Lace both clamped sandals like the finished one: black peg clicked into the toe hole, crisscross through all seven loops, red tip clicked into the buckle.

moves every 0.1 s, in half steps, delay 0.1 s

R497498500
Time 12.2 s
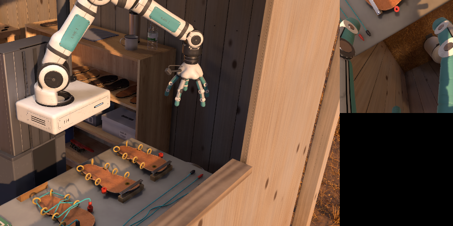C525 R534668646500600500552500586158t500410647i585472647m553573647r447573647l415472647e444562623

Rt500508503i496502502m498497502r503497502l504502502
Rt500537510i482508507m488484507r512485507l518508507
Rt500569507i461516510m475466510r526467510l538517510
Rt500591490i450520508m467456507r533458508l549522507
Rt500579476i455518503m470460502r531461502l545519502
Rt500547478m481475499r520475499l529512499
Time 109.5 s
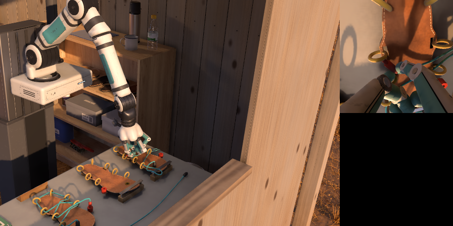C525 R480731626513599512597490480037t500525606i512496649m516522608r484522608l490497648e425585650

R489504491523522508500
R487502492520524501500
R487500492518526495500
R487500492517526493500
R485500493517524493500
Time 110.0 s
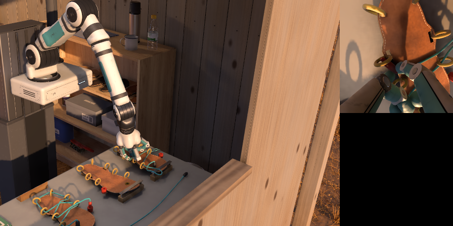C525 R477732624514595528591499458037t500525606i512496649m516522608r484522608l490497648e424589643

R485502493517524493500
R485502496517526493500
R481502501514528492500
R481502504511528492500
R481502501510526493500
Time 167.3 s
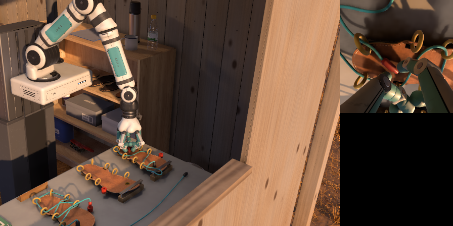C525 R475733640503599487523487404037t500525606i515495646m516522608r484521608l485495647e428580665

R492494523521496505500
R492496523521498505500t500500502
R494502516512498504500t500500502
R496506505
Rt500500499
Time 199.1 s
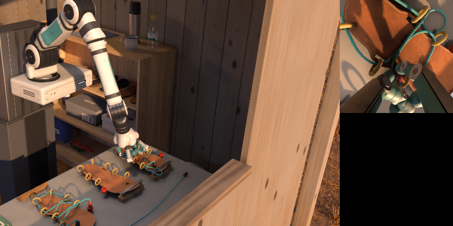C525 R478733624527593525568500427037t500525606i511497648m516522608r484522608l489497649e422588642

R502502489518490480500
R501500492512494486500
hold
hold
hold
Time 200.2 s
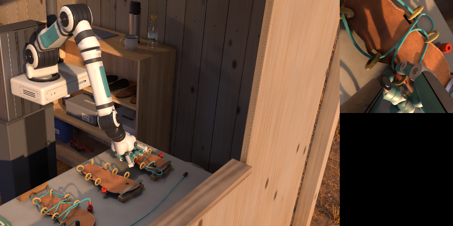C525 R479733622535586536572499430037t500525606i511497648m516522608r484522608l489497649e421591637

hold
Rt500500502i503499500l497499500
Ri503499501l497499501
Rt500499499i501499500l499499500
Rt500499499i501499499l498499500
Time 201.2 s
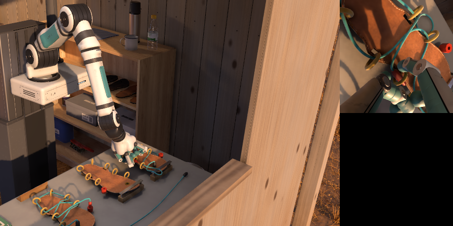C525 R479733622535586536572499430037t500525606i516495648m516522608r484521608l483495649e421591637

Rt500500502l501500499
R497496500500498500500t500500502l501500499
R495486493503486498500
R494476485508476494500t500500499
R503480476511482495500
R512490475510496498500
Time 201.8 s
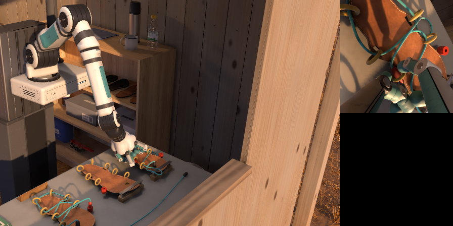C525 R479730620533584543579500439037t500525608i516495647m516522608r484522608l485495647e420593634

R513498481509508499500t500500499
R508504487507516500500
R506506488504520499500t500500501
R506508491503520500500
R507512503503514500500t500500502
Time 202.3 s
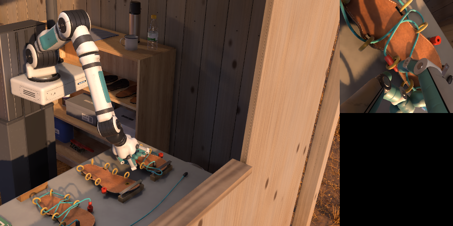C525 R482731615538581544572504431037t500525607i516495647m516522608r484522608l485495647e420596631

R508518511t500500502
R506518513
R505512507t500500499
R501504504t500499499
hold
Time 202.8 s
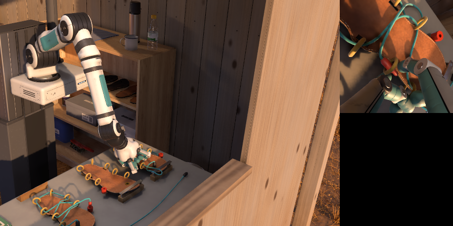C525 R484735617540581544569505428037t500526608i516495647m516522608r484522608l485495647e422599631

R498498501t500500499
hold
Rt500500501i496501500l504501500
hold
Rt500500502
Rt500500502i496501500l503501500
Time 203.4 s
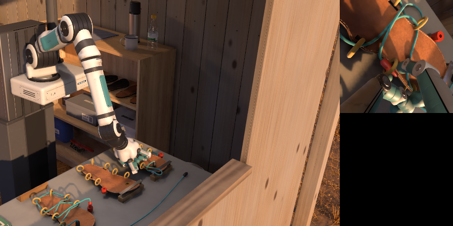C525 R485735617540581544569505428037t500525608i513496647m516522608r484522608l488496647e422599631

Ri496501500l503501500
Rt500500499l503501500
Rt500499499i496501499l503501499
Ri495501498l505502498
Rt500500499i495502498
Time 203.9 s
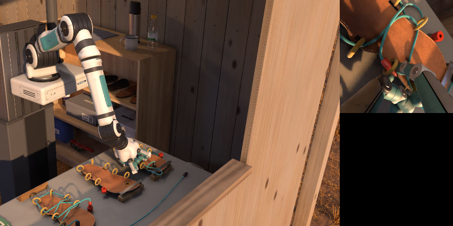C525 R485735617540581544569505428037t500525607i510497648m516522608r484521608l490497648e422599631

Ri494502497
Ri493501497l506501498
Rt500500501i492500496l507500497
Rt500500502l508500496
R498498501497498500500
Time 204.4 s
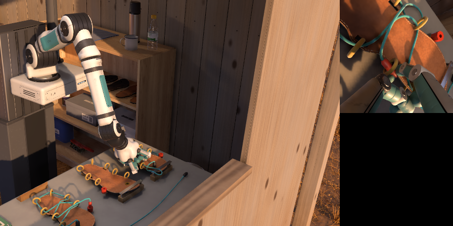C525 R484735617540581544569505428037t500525608i508498647m516522608r484522608l490498648e422599631

R500496503488496501500
R501494504478494501500
R502492506474494501500
R502492506474494501500
R502492503474494501500
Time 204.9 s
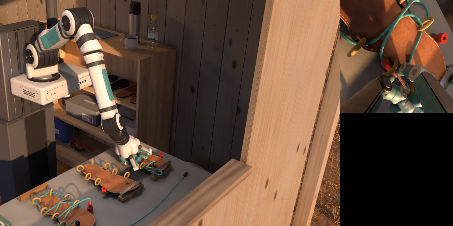C525 R485734618537587531573493432037t500526608i508498647m516522608r484522608l491497648e422593637

R502492503474494501500
R502492503474494501500
R502492503475494503500
R504492502475494503500
R506492501475492503500
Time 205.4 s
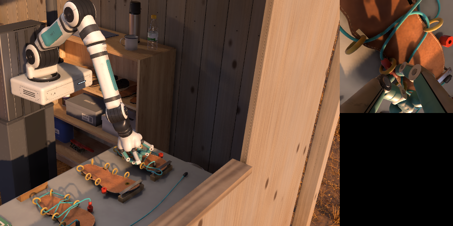C525 R486733618535593511577479439037t500526608i508498647m516522608r484521608l491497648e423587645

R505494504478486503500
R507494503482482503500
R507494503486480500500
R507494503486478500500
R505494504488476501500
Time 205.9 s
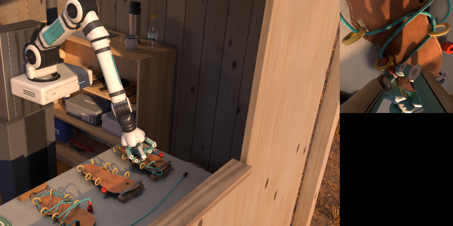C525 R488732618532595502584472454037t500526608i508498647m516522608r484521608l491497648e424586648

R505496507492472503500
R505496507492470503500
R505498507492470503500
R506498508494472502500
R504498509496474501500
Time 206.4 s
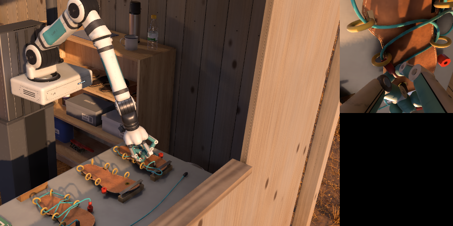C525 R490731620530595502594471480037t500525608i508498647m516522608r484521608l491497648e425586650

R504498509496474501500
R504498509494474499500
R507498510494472499500
R505496511494470499500
R505496511494470499500
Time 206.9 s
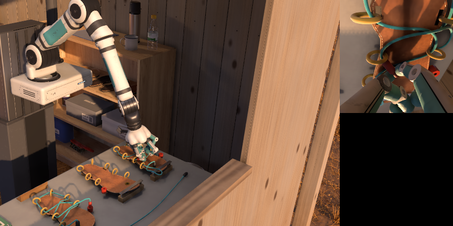C525 R492731623529596505596471506037t500526608i508498647m516522608r484521608l491497648e426586651

R507496510494472499500
R512496506
R520494503499498498500
R523494501500506500500
R523494501500506500500
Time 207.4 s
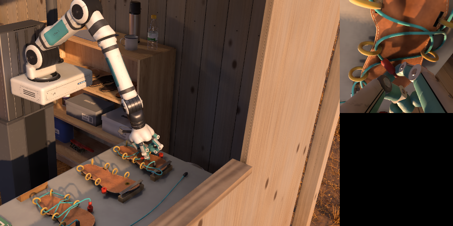C525 R496730625528596506593471521037t500525608i508498647m516522608r484521608l491497648e428587652

R521494502500506500500
R521494502
R518498505498492501500
R515502507500476503500
R513502508500468503500
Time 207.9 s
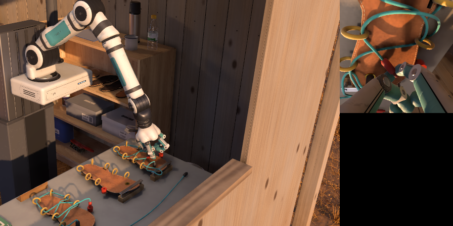C525 R502730626527596507593473525037t500526608i508498647m516522608r484521608l491497648e431589653

R513502508498468504500
R512502511498468504500
R514502510498466504500
R514502510498466504500
R510502508498470504500
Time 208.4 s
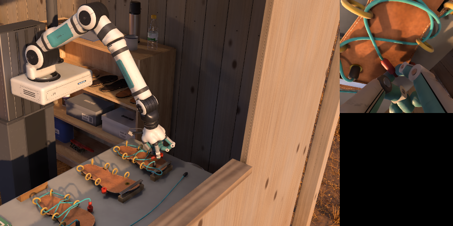C525 R506731628520597512583477550037t500526608i508498647m516522608r484521608l491497648e434592653

R502506503498482501500
R496510498
hold
R496500498500500500500
Ri499500499
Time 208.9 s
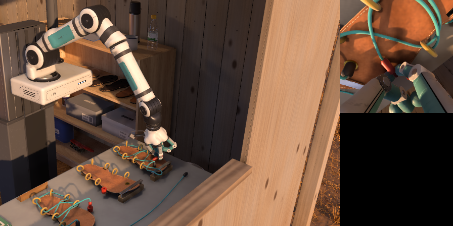C525 R507733629518598513577478560037t500526608i508498647m516522608r484521608l491497648e436595653

Rl506500497
Rt500499499i503498500l496499500
Ri503498500l496499500
Ri503498500l496500500
Rt500500499i503498500l496499501
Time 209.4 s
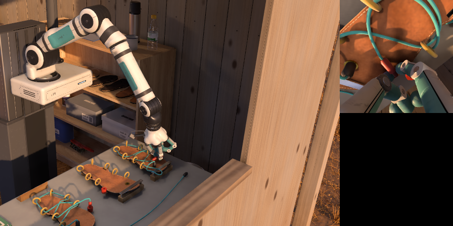C525 R507733629518598513577478560037t500525607i511496647m516522608r484521608l488497647e436595653

Ri503499500l498500501
Rt500501500
Rt500500501l499499501
Rt500500502
Rt500500502i500501500l499498501
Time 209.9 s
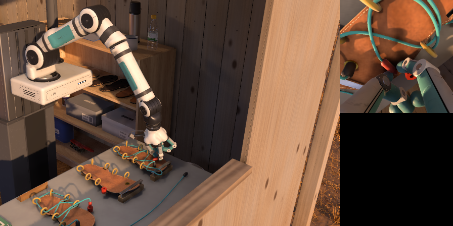C525 R507733629518598513577478560037t500525607i514495647m516522608r484522608l487497648e436595653

hold
Rt500500499
Rl499498501
Rl498497502
hold
Rl497497502
R497498500
R497496500t500500501l496497501
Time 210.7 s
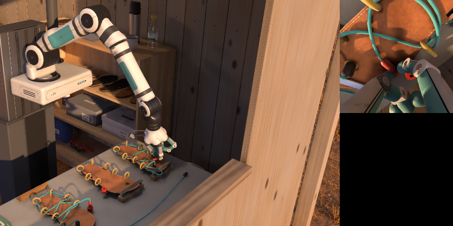C525 R507733629518598513577478560037t500525607i514496647m516522608r484522608l487496648e436595653

Rt500500502l497498500
Rt500500502l497499500
Rl500501499
Rt500499499i500499500
Rl501501499
Ri501499499l499500499
Rt500500499
Ri501500500l499500499
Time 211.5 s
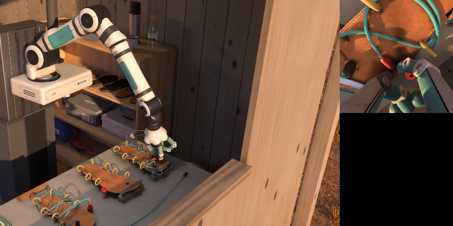C525 R507732629518598513577478560037t500525607i515495646m516522608r484521608l485495647e436595653

Rt500500501
hold
Rt500500502
Rt500500502
hold
Rt500500499
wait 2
R496474498500522503500t500500499
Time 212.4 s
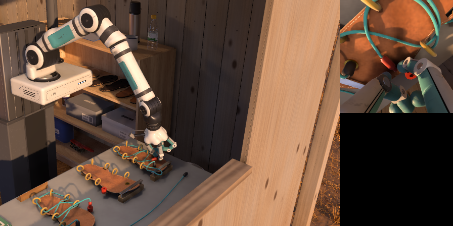C525 R507732629518598513577478560037t500525607i515495647m516522608r484522608l484495646e436595653

R496456498498546504500
R494462499497562507500t500500501
R494482499497568510500
R498492497497574510500t500500502
R498496497500576510500t500500502
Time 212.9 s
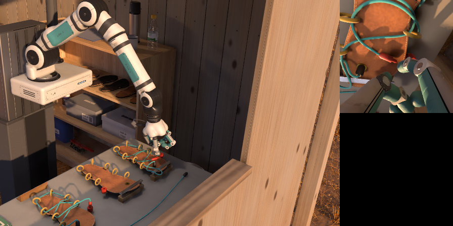C525 R506726628516599502597484518037t500525607i515495647m516522608r484522608l484495646e433589657

R495498496501580509500
R494498495502584510500t500500499
R495498496505588511500t500499499
R497498495507590510500
R494498495506590508500t500500499
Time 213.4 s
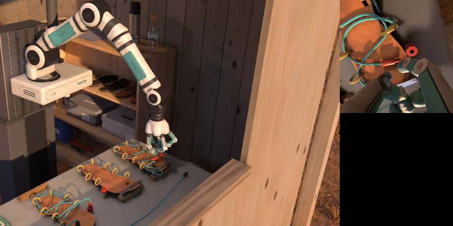C525 R505726627504600497578495438037t500525607i515495647m516522608r484521608l484495646e436592658

R493498493507588507500
R494498495511588505500t500500501
R494498495512590504500
R491498494511590502500t500500502
R489500495510588500500
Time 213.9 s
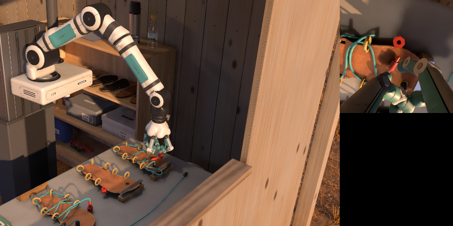C525 R504726626499600504516504401037t500525608i515495647m516522608r484521608l484495646e437594656

R489500498512588499500
R489498498510588498500t500500498
R490498497509588496500t500499499
R489498498510588493500t500499499
R489500498509588491500t500500499
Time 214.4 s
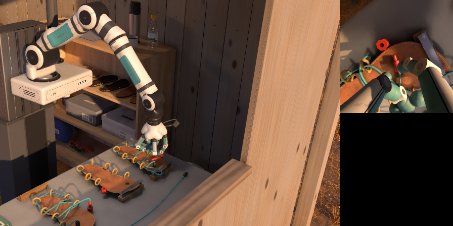C525 R502726625510599511433515427037t500525607i515495647m516522608r484521608l484495646e433591653

R489506498506586491500
R491508501504572492500t500500501
R493506500502540496500
Rt500500502
Rt500500502
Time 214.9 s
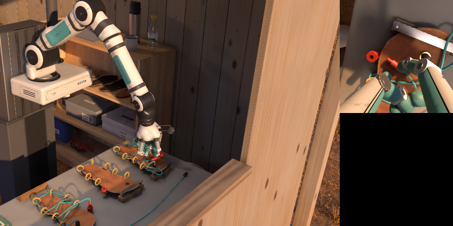C525 R501728625519598507407521468037t500525607i515495647m516522608r484522608l484495646e431589653

R498498501500500500500
Rt500500499
hold
R497500500500494497500
R498510497503484493500t500500499
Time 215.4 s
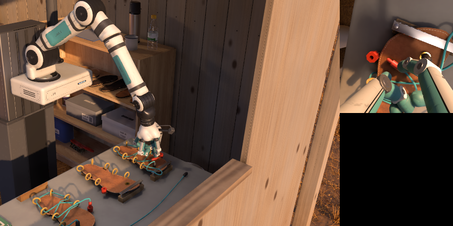C525 R501728625520598507408521467037t500525607i515495647m516522608r484522608l484495646e431589653

R498518497505474489500
R499520496504470488500t500500501
R498518497503474490500
R497514500504486495500t500500502
R497510500t500500502
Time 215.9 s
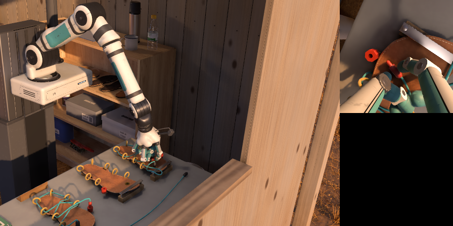C525 R501733625525596516419529450037t500525608i515495647m516522608r484522608l484495646e432593649

hold
Rt500500499
Rt500499499
hold
Rt500500499i496501500l504501500
hold
Rt500500501
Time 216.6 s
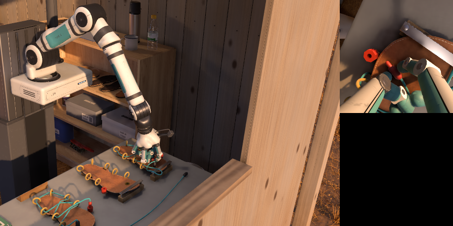C525 R501733625525596516419530450037t500525607i514495647m516522608r484522608l486496647e432593649

Ri497501500l504501500
Rt500500502i497501500
Rt500500502i497501500l504501500
Ri497501500
Rt500500499i497501499
Rt500499499i496501499
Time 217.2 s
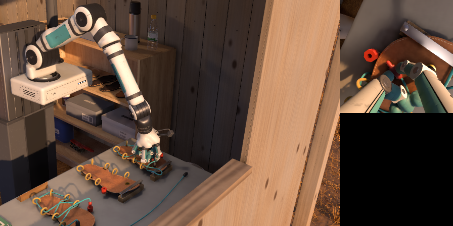C525 R501733625525595516419530450037t500526609i511496648m516522608r484522608l489496648e432593649

Ri494502498l504501499
Rt500500499i494502497
Ri492503496l505501499
hold
hold
R497500500
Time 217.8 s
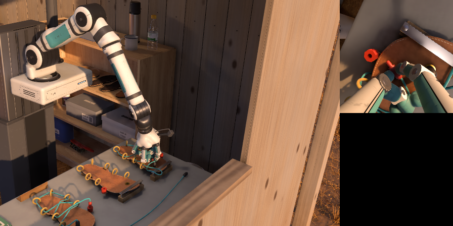C525 R501733625525595516419530450037t500525607i510497648m516522608r484521608l489497649e432593649

R497496500t500500502i497500498
R497490500t500500499
R497486500
Ri495500497l504500498
Ri493500496
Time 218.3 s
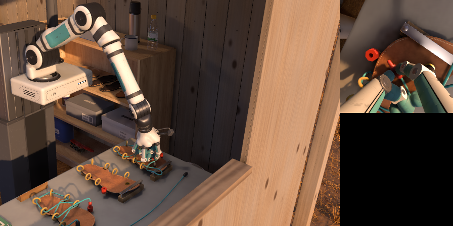C525 R501731625525596516419530450037t500525606i510497648m516522608r484522608l489497649e431592649

Rt500500501i491500496
hold
R501494504
R509484513
R518478522500502500500
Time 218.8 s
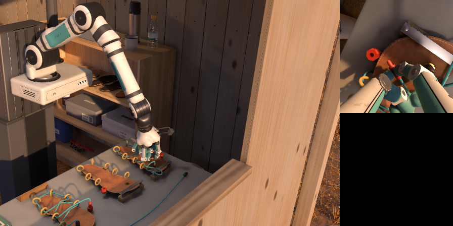C525 R502730625525596516419530450037t500526606i507497647m516522608r484522608l488497650e431591650

R520476525
R522476524
R522474524498500501500
R523476526497500502500
R524478527497498502500
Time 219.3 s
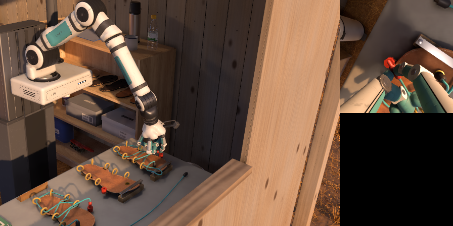C525 R508724632524596515418528450037t500526606i507497647m516522608r484522608l488497650e432589656

R524478527496496505500
R526476526494490512500
R524476524488486518500
R520482518483480524500
R512488511478476528500
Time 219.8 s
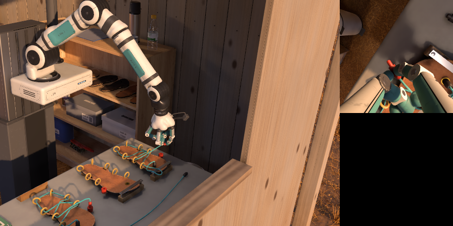C525 R515719639513599509420516442037t500526607i507497647m516522608r484522608l488497650e436590662

R506492505475476527500
R502494503474476526500
R498496501474476526500
R498498501471474525500
R497500502470474523500
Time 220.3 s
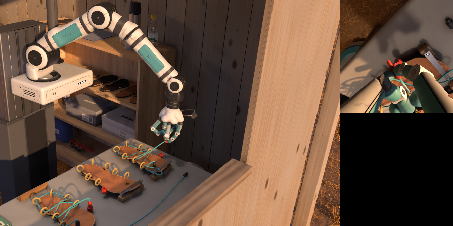C525 R516718639488598486435482426037t500526606i507497647m516522608r484522608l488497650e443597670

R497502502471474521500
R496502501469474519500
R494502502468472517500
R491504501470472516500
R488506501469472515500
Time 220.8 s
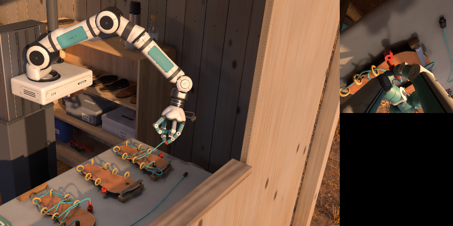C525 R515718639479588458458453422037t500526606i507497647m516522608r484522608l488497650e448601676

R488506501468472513500
R488506501468470510500
R484508499467470509500
R483508500467470506500
R483510500466472504500
